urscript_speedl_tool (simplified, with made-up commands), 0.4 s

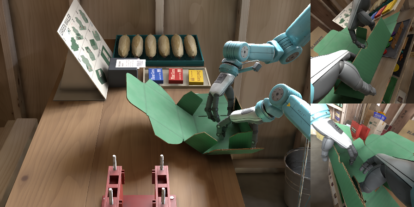R 224 735 1249, 14 95 -28, -80 -7 -60, 43, tips 16 18 124, 21 76 125, 4 77 125. L 257 761 1146, -10 99 4, 89 10 -44, 83, tips 16 4 125, 21 -95 125, 4 -94 124. Base. Camera 772, 0 48 88, 100 0 0

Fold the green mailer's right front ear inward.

right: speedl(in_tool([-0.036, 0.011, -0.026, 0.12, 0.04, -0.35]), a=5)
right: rq_move(135)
right: set_thumb([-0.002, -0.003, 0.000])
right: set_index([0.000, 0.000, 0.000])
right: set_middle([0.000, 0.000, 0.000])
left: speedl(in_tool([0.000, 0.000, 0.000, 0.00, 0.00, 0.00]), a=5)
left: rq_move(38)
left: set_thumb([0.000, 0.000, 0.000])
left: set_index([0.000, 0.000, 0.000])
left: set_middle([0.000, 0.000, 0.000])
set_base([0.000, 0.000, 0.000])
